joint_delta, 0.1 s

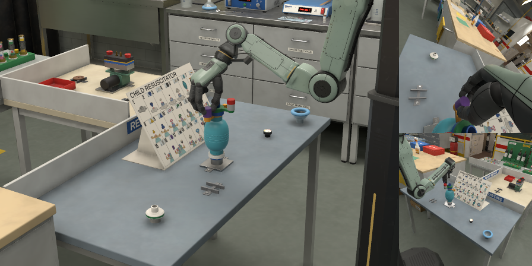R joints -17 4 113 29 -93 -46, 475 236 237, 0 0 -100, 32 95 0, 19, tips 19 37 148, 31 75 150, 8 75 150, -14 52 68. Torso joints 771. Base. Camera -982 1617 994, 68 -62 -39, -68 -73 -2

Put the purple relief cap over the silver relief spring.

R500499498500503498485t501515496i499492498m500493497r500499500 B500500500
